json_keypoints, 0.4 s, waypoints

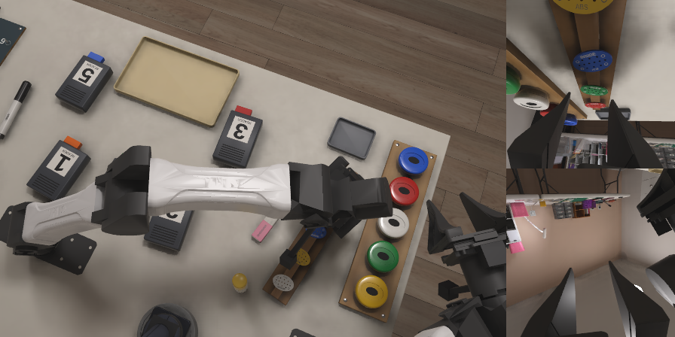R 339 -337 212, 83 55 -8, -56 82 -11, 48. L 316 -189 46, 49 -22 -85, 44 90 2, 53. Camera 58 -139 881, 31 13 -94, 38 -92 0
{"right": {"points": [239.2, -403.5, 221.6, 357.7, -365.1, 215.3, 319.7, -309.2, 208.0]}, "left": {"points": [257.8, -163.1, 147.4, 332.3, -156.5, 46.7, 300.0, -222.0, 45.0]}}

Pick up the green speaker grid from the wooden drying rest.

{"right": {"points": [239.3, -403.5, 221.8, 357.8, -365.2, 215.3, 319.6, -309.0, 207.9]}, "left": {"points": [267.4, -161.2, 132.1, 341.0, -156.5, 30.7, 309.0, -222.1, 30.7]}}
